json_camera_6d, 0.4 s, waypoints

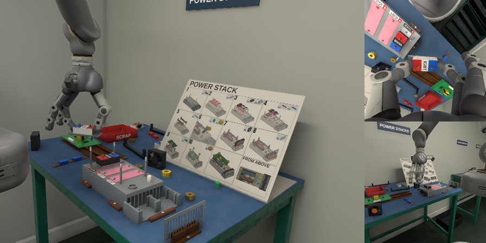R -297 10 887, -6 97 24, -99 -9 12, 55, tips 0 -41 176, 30 95 176, 0 37 178, -30 95 176. Base. Camera 391, 6 -97 -24
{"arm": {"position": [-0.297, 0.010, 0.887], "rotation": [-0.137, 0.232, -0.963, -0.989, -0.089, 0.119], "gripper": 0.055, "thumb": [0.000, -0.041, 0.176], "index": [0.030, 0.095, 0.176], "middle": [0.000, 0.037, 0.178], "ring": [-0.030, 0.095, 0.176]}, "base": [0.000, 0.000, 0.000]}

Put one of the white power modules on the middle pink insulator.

{"arm": {"position": [-0.267, 0.016, 0.868], "rotation": [-0.652, 0.142, -0.745, -0.756, -0.198, 0.624], "gripper": 0.041, "thumb": [0.000, -0.026, 0.173], "index": [0.030, 0.095, 0.176], "middle": [0.000, 0.015, 0.171], "ring": [-0.030, 0.095, 0.175]}, "base": [0.000, 0.000, 0.000]}
